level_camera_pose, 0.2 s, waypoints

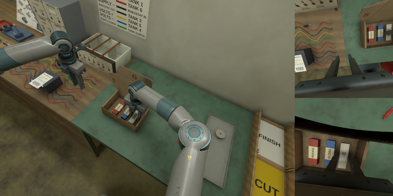R 7 807 459, 0 100 -1, 87 0 -49, 40. L -304 644 544, 0 100 1, 88 0 -47, 36. Base. Camera 1687, 8 80 60, 100 -10 0
R502702365500600499587500451040 L424661386500600501588500453036 B500500500

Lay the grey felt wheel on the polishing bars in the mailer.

R502693365
